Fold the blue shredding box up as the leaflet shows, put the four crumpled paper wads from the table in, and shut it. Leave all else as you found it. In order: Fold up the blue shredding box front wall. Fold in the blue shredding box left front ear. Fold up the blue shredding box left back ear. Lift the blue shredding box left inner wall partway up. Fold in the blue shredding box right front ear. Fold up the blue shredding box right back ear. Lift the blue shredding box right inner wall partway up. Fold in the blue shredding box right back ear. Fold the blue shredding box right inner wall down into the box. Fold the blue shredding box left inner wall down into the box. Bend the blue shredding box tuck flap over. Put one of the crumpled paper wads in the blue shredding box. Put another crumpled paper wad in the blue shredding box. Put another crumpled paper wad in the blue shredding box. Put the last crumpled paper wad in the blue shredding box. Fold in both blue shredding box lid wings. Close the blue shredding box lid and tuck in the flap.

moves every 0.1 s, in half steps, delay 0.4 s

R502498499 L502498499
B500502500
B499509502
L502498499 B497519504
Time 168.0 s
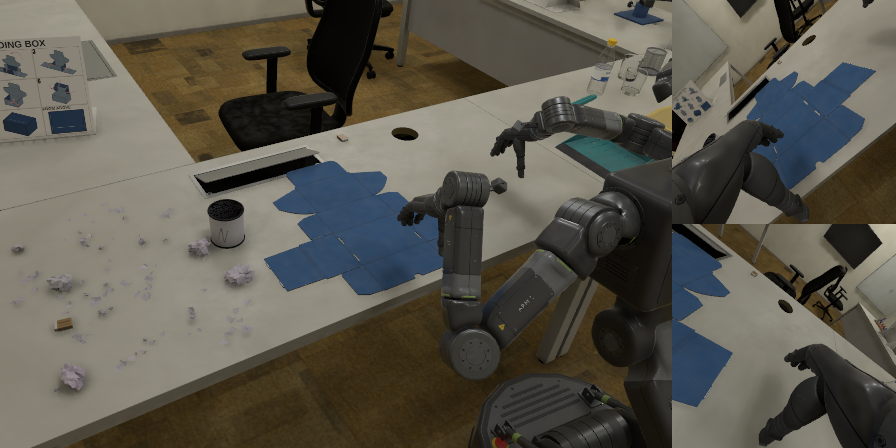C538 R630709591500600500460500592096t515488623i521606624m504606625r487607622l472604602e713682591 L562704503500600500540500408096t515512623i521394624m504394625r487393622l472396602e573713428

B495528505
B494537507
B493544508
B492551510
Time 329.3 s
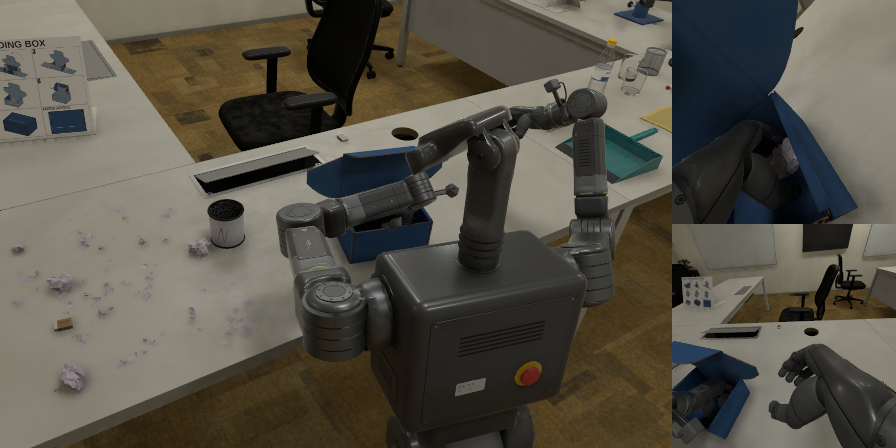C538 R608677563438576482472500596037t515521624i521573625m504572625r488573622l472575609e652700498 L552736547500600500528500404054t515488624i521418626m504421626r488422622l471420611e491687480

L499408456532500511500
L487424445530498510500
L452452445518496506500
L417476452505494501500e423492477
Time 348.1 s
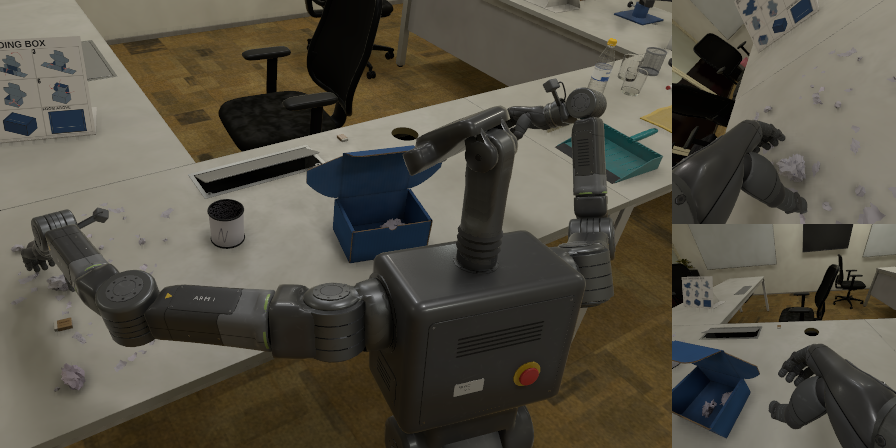C538 R608677563438577482472500596037t515521624i521573625m504572625r488573622l472575609e652700498 L357734491500600500573500432088t515505625i521401625m504402625r488401622l473404607e426678415

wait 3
L502510499t500496500i500506500m500505500r500505500l500506502
L502522499t500490500i500511500m500511500r500511500l500511503
L503522498t500490500i500512500m500512500r500511500l499513502
L502510496t500491500i500512500m500512500r500511500l499509500
L502502499t500491500i500512500m500512500r500512500
Lt500491500i500512500m500512500r500512500l500507499
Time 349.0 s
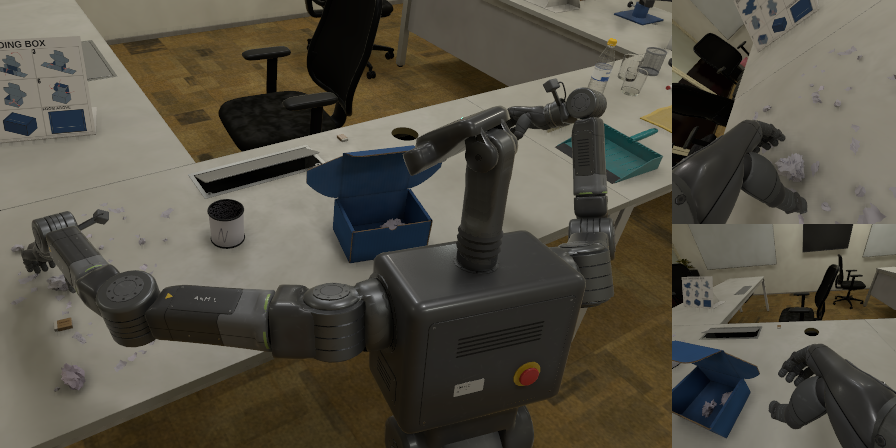C538 R608677563438577482472500596037t515521624i521573625m504572625r488573622l472575609e652700498 L357735491500600500573500432086t515504625i521403625m504403625r488402622l473406607e426679416

Lt500491500i500512500m500512500r500512500l500509499
Lt500491500i500512500m500512500r500512500l500510500
Lt500490500i500511500m500511500r500512500l500505500
Lt500489500i500506500m500506500r500506500l500505500
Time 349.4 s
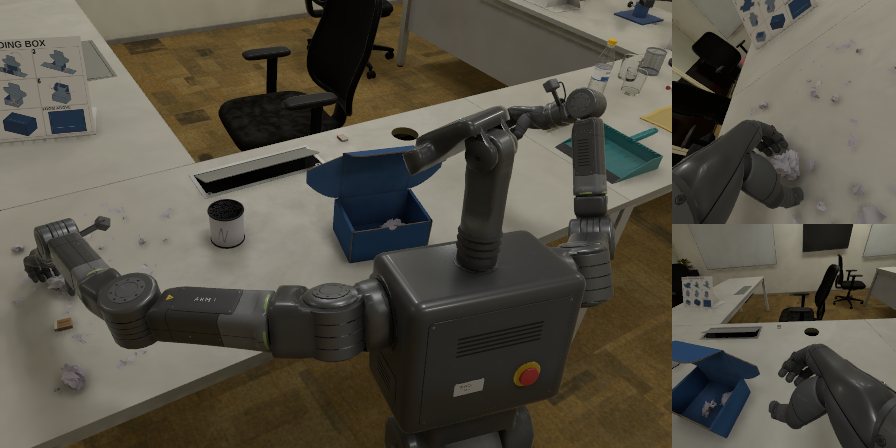C538 R608677563438577482472500596037t515521624i521573625m504572625r488573622l472575609e652700498 L357738491500600500573500432058t515492625i521419625m504419625r488417622l473421610e427680416

Lt500491500i500501500m500501500r500505500l500504500
Lt500494498i499504499m500504499r500508500l500509500
Lt500489497i499508498m500507498r500509500l500508500
Lt500487496i499510498m500507498l500506500
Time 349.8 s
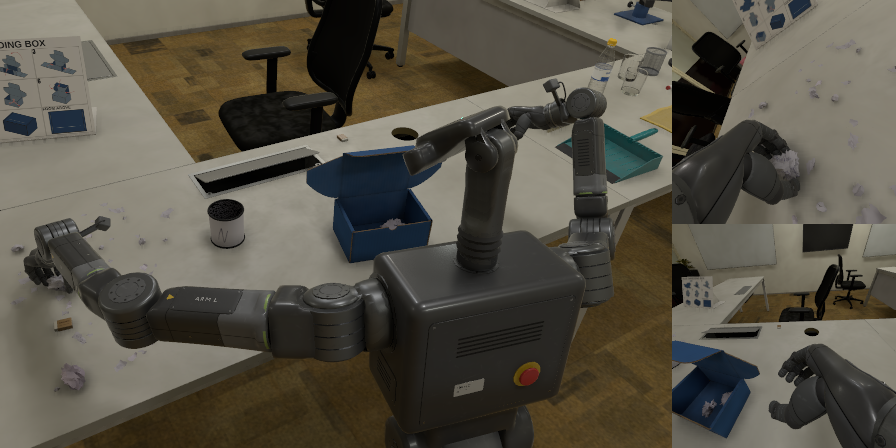C538 R608677563438577482472500596037t515521624i521573625m504572625r488573622l472575609e652700498 L357738491500600500573500432031t515480625i521434626m504434626r488433622l473432609e427680416

hold
hold
Lr500502499l500501500
Lt499491498m500503499r500502499
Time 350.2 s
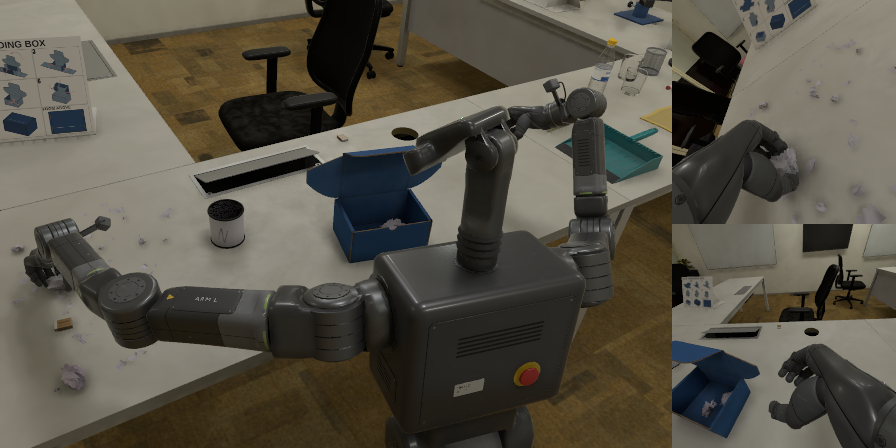C538 R608677563438577482472500596037t515521624i521573625m504572625r488573622l472575609e652700498 L357738491500600500573500432022t516475624i521439625m504437625r487441623l472440609e427680416

Li500505499l500501500
Lm500503500r500502500l500501500
Lt499493499i500504499r500503500l500502500
L502494499t499495499i500502499
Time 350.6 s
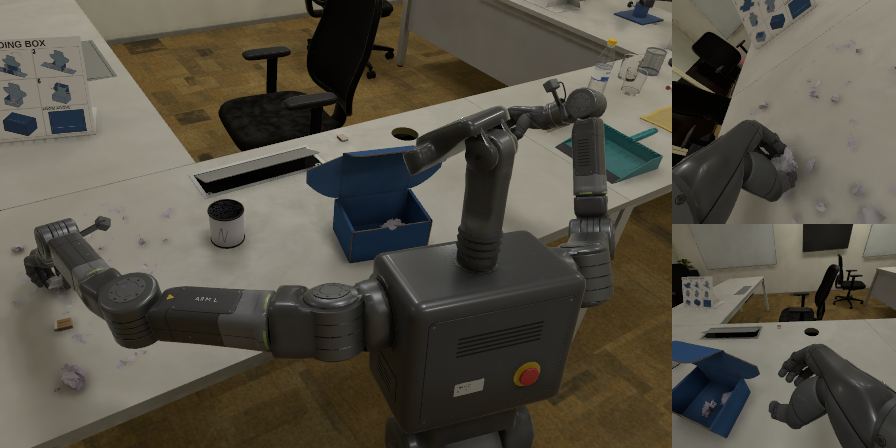C538 R608677563438577482472500596037t515521624i521573625m504572625r488573622l472575609e652700498 L357738491500600500573500432013t516470623i520443625m504440624r487444622l472443609e427680416

L502486499t499496500i500502500r500503499
L501470497t499497500i501501500l500501500
L501440497t499498500
L503412498m500502500r500503499l500502500e493462492
L503392498i500501500
L503394498
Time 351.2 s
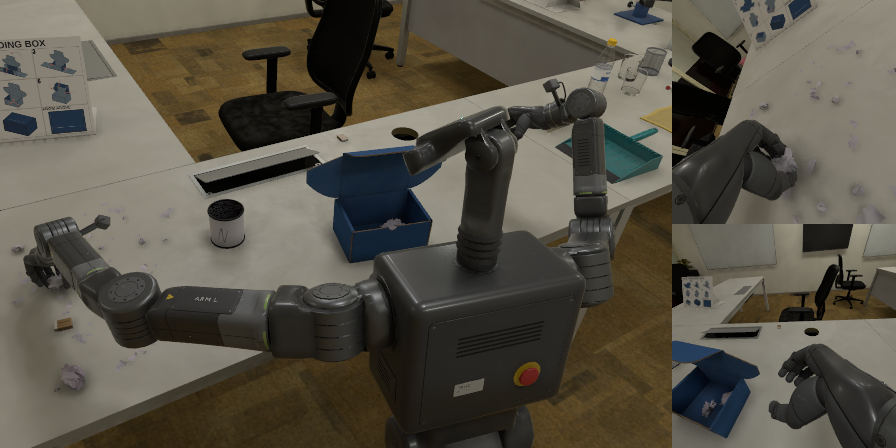C538 R608677563438577482472500596037t515521624i521573625m504572625r488573622l472575609e652700498 L357737491500600500573500432013t516471624i520444625m504442625r487446622l472445609e427680416

L502430499r501503500
L502472499m500502500
hold
hold
